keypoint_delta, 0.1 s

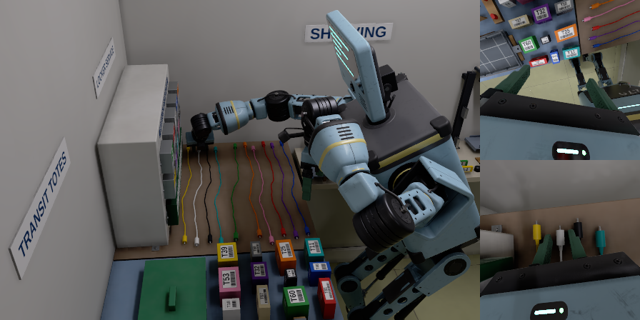R -181 1040 1745, -12 83 55, 98 0 21, 32. L 189 722 1030, 0 100 1, 41 -1 91, 110. Base. Camera 1056, 0 53 85, 100 1 0

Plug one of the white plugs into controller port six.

R501501503531500506468500493 L500500501500500499500499499 B500500500
